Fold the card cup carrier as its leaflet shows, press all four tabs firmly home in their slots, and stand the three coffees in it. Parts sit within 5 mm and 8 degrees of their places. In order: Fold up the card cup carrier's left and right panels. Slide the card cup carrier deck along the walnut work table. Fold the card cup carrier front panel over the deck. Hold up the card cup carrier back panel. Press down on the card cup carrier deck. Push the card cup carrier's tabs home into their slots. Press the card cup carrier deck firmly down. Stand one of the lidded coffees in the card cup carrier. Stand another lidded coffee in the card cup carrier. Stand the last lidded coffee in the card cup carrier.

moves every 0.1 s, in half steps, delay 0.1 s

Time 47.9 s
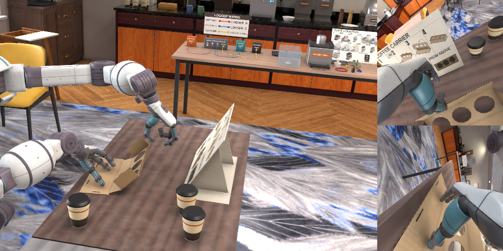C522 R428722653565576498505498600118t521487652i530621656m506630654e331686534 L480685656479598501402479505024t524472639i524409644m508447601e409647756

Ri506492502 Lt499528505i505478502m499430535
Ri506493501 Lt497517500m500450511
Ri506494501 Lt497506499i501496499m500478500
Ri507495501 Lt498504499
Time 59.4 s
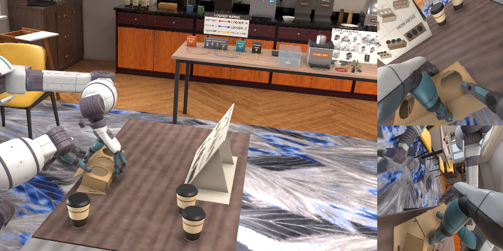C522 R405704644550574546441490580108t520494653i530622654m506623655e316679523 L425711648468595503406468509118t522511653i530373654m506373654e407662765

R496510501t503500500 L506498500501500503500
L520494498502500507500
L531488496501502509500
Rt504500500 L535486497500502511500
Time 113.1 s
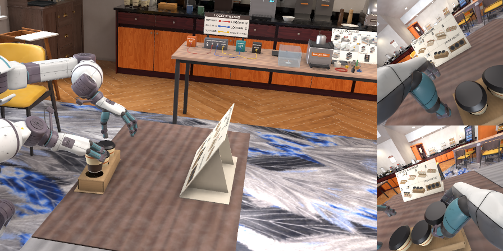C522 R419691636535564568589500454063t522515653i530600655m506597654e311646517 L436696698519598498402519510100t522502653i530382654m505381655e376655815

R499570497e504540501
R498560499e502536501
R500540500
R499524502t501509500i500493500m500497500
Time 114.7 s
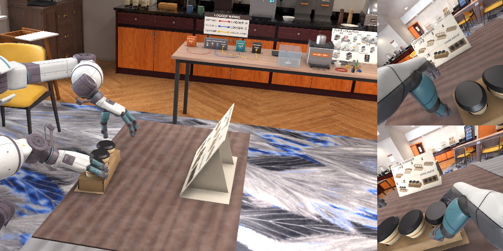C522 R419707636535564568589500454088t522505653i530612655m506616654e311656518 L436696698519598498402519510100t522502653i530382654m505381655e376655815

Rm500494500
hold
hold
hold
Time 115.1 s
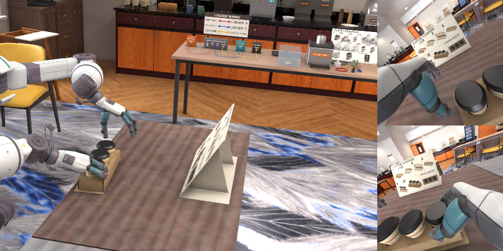C522 R419707636535564568589500454085t522505653i530611655m506611654e311656518 L436696698519598498402519510100t522502653i530382654m505381655e376655815

Rm499499500
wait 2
R487476476t500496500i500504500m500504501 L509486518
R476452453t500494500i500506500m500506501 L515474535
R468434440m500505500e421454470 L518464545
R467434444e424452475 L518464545
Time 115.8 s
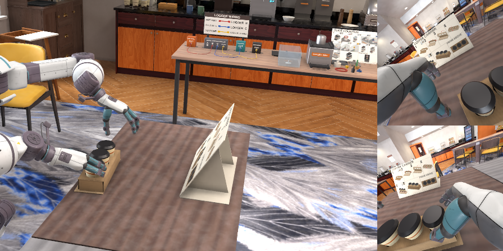C522 R416701630535564568589500454094t522501653i530615655m506615655e306654515 L438693702519598498402519510100t522502653i530382654m505381655e373654818

R472432448e426458481 L520466545
R475432451e429462484 L522468546
R478428454e434462488 L521466543
R478432459 L517470542
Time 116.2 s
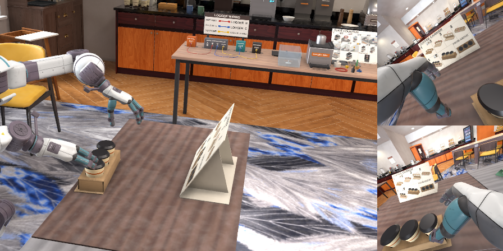C522 R410687620536564568589500454097t522499653i530616655m506616655e291645511 L442686711519598498402519510100t522502653i530382654m505381655e367652823

R488452475 L512474525
R493486489
hold
hold
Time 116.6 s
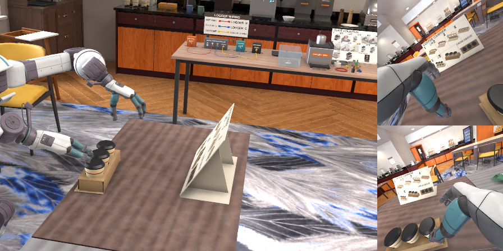C522 R407680615535564568589500454097t522499653i530616655m506616655e282641509 L443682716519598498402519510100t522502653i530382654m505381655e363650826

L499500502
R499498502
R499498502
R500498500
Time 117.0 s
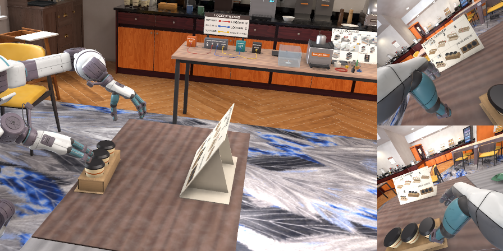C522 R408680615535564568589500454097t522499653i530616655m506616655e282641509 L444682716519598498402519510100t522502653i530382654m505381655e363650826

hold
hold
L500500500
hold
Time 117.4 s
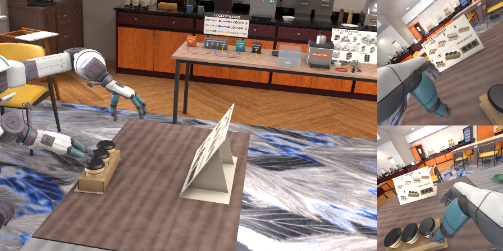C522 R408679615535564568589500454097t522499653i530616655m506616655e282641509 L444682716519598498402519510100t522502653i530382654m505381655e363650826

hold
hold
hold
hold
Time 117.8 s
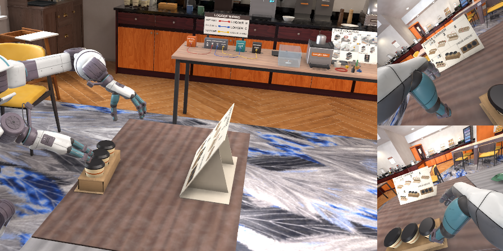C522 R408679615535564568589500454097t522499653i530616655m506616655e282641509 L444682716519598498402519510100t522502653i530382654m505381655e363650826

done
